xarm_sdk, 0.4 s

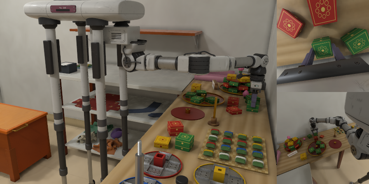R 855 117 40, 0 -1 -100, 9 100 -1, 55. Base. Camera 654 -1218 479, -29 91 -30, 95 31 1
arm.set_servo_cartesian([855.1, 117.0, 40.1, -179.4, 0.1, 175.0])
arm.set_gripper_position(423)
base.move(0.0, 0.0, 0.0)

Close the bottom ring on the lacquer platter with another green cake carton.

arm.set_servo_cartesian([845.0, 123.0, 67.5, -179.9, 0.3, 171.8])
arm.set_gripper_position(400)
base.move(-0.1, -0.1, 0.0)
